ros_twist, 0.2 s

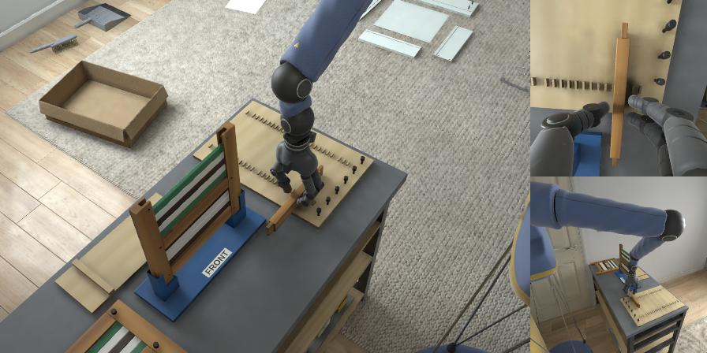R 660 -98 62, -1 0 -100, -99 11 1, 29, tips 0 -27 177, 15 25 178, -15 25 178. Base. Camera 262 712 1189, 33 -55 -76, -87 -49 -2

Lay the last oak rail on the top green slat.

twist: {linear: {x: -0.001, y: -0.001, z: -0.048}, angular: {x: 0.00, y: 0.00, z: 0.00}}
gripper: {position: 0.022}
thumb: {thumb_x: 0.000, thumb_y: 0.020, thumb_z: 0.000}
index: {index_x: 0.000, index_y: -0.016, index_z: 0.000}
middle: {middle_x: 0.000, middle_y: -0.023, middle_z: 0.000}
cmd_vel: {linear: {x: 0.000, y: 0.000}, angular: {z: 0.00}}
